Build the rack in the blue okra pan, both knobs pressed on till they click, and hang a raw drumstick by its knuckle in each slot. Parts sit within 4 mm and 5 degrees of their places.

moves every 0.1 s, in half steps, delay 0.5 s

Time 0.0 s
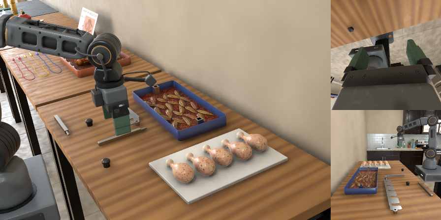C526 R460622491500600500538500407094e377557500

hold
R500494500
R500482500e500482500
R500466500e500464500
R500454500e500456500
R500450500e500458500
R500452500e500460500
R500458500e500460500
R500464500e500460500
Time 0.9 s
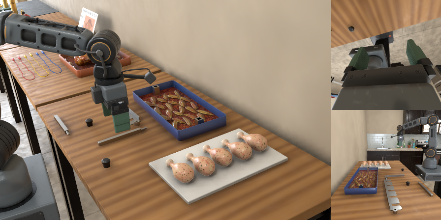C526 R460618491500600500538500407094e377555500

R500474500e503460499
Re503476499
hold
R500500500
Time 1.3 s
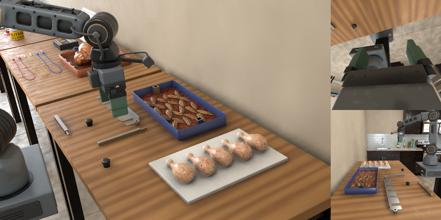C526 R459608491500600500538500407094e377546500

hold
hold
R487508520499504502460
R472518542498508506460
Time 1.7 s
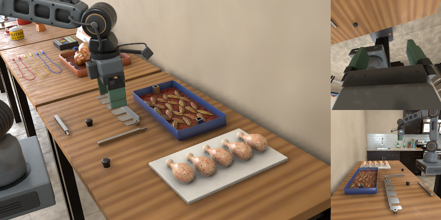C526 R459604491499600500538500407094e377538500

R459528562498516511460
R452534572494526516500
R448536578495530518500
R447536580498530521460
